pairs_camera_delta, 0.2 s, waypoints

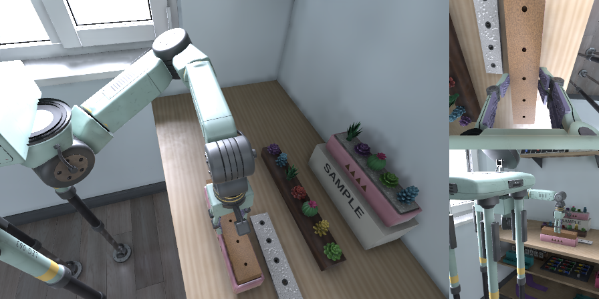R 14 168 588, 3 62 79, -95 26 -17, 54. Base. Camera 1423, 4 -66 -75

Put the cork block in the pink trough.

position x=+1 y=+2 z=+4 rotation rx=-2.1 ry=-1.3 rz=+1.0 grip=-10 | base forward=+0 left=+0 turn_left=+0.0
